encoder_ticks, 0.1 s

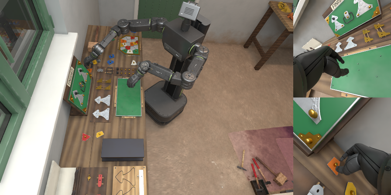R joints 80 45 -93 61 56 -56 62, 678 -392 40, -1 1 -100, 85 -53 -1, 9, tips 12 24 105, 13 55 105, 6 36 62, -8 34 55, -18 33 50. L joints 92 26 -93 97 57 -71 67, 577 24 141, 0 0 -100, -98 18 0, 10, tips 13 -24 105, 13 -56 105, 5 -36 62, -8 -34 56, -18 -33 50. Torso joints 663. Base. Camera 1183 661 1251, -46 -36 -81, -73 67 11
2960,2555,994,2738,2689,1407,2750,9,12,24,105,13,55,105,6,36,62,-8,34,55,-18,33,50,3091,2345,994,3154,2701,1237,2812,10,13,-24,105,13,-56,105,5,-36,62,-8,-34,56,-18,-33,50,663,0,0,2048

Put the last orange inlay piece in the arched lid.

2935,2532,993,2702,2670,1429,2771,9,12,24,105,12,55,105,6,36,62,-8,34,55,-18,33,50,3090,2345,994,3154,2701,1237,2812,10,13,-24,105,12,-55,105,5,-37,63,-8,-33,56,-18,-33,50,663,0,0,2048
